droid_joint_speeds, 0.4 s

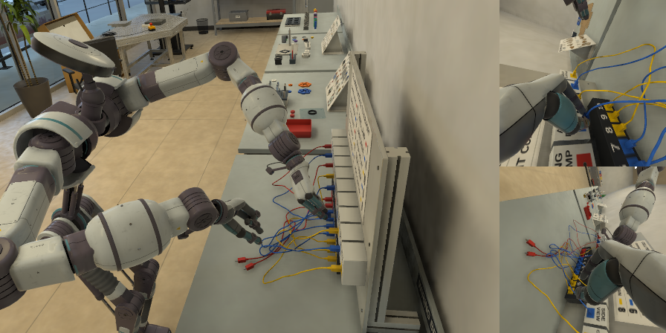R joints 101 77 -81 117 103 -36 -71, 688 -293 1078, 64 4 -77, 1 100 6, 9, tips 21 37 153, 23 79 155, 9 54 93. L joints 131 16 -128 85 63 -8 5, 880 -123 1036, 63 -5 -77, -5 99 -10, 1, tips 21 -44 154, 24 -74 155, 9 -56 78. Torso joints 481. Base. Camera 837 -1181 1830, -15 85 -50, 99 14 -6

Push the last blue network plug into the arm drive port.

[0.00, -0.01, 0.00, 0.00, -0.01, 0.00, 0.01, 0.92, 0.000, 0.000, 0.000, 0.000, 0.000, 0.000, 0.000, 0.000, 0.000, 0.04, -0.05, -0.09, -0.05, 0.08, 0.09, -0.01, 1.00, -0.002, 0.005, -0.002, 0.000, -0.002, 0.000, 0.000, 0.000, 0.000, 0.000, 0.000, 0.000, 0.000]
